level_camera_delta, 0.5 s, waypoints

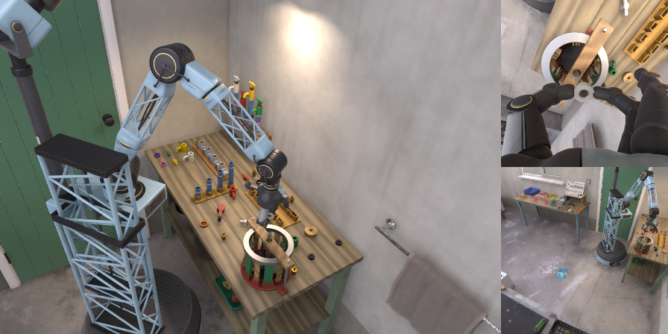R 121 995 1020, 5 99 10, 47 -11 87, 27, tips 0 -27 157, 30 95 176, 0 23 159, -30 95 176. Base. Camera 1291, 3 59 80, 100 -5 0

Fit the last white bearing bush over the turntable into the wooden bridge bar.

R505518486500497501486t500508497i500500500m500488495r500500500 B500500499
